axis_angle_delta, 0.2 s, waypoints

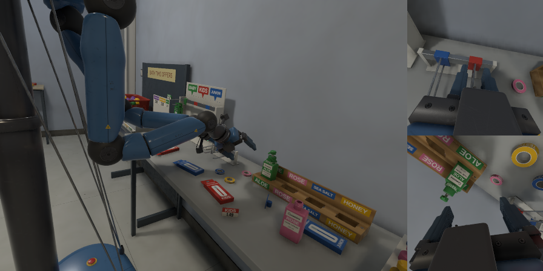R 539 -338 140, 79 -21 -58, -26 74 -63, 94. L 630 -164 96, 84 -12 -54, -14 -99 0, 30. Base. Camera -127 -775 421, 68 68 -28, 72 -68 10

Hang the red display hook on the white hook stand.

right position: 0.0 0.0 0.0; rotation: 0.83 -0.49 -0.27 0.4
left position: 1.3 -0.2 -2.4; rotation: -0.12 -0.02 0.99 0.4
base: 0.0 0.0 0.0
